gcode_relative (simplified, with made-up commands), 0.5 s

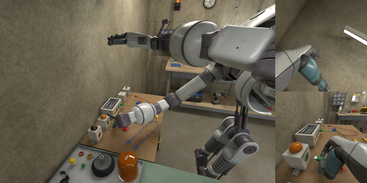R 821 -4 39, 51 -14 -85, -25 -97 0, 2, tips 24 42 133, 27 72 136, 9 56 78. L 706 59 682, 69 -69 -24, -73 -66 -20, 119, tips 21 14 152, 30 -130 154, 6 -130 154. Base. Camera 543 801 803, 10 -87 -49, -99 -11 -1

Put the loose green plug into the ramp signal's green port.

T1 G91 G1 X18.8 Y-3.4 Z0.2 A-0.2 B1.6 C0.8 S0.0
T1 M100 (index) -0.2 -1.0 -0.9
T1 M100 (middle) 0.0 0.0 1.1
